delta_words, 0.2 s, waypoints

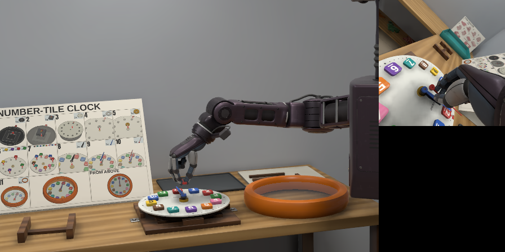R -34 410 1556, -7 100 -2, -98 -7 -21, 1, tips 13 31 104, 20 45 105, 6 45 105, -8 34 54, -17 33 49. Base. Camera 1276, -1 17 99, 100 4 0

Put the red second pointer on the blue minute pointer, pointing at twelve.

R left 4 down 9 near 4 tipaway 0 close 1t500501499i500499500m500499500r500500500l500500500 B500500500
